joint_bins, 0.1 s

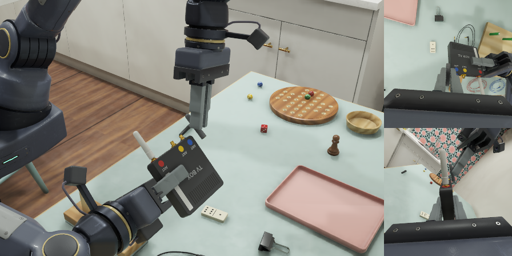R joints -5 87 33 24 37 77 35, 644 158 158, -18 98 -3, 68 15 71, 20. L joints 3 36 3 58 -6 76 16, 611 245 210, 17 -26 -95, 28 -91 30, 8. Torso joints 491. Camera 1053 -190 606, -61 57 -55, 69 73 0

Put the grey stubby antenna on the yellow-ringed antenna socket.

127 129 128 126 128 128 130 0 123 126 128 128 133 138 143 1 128
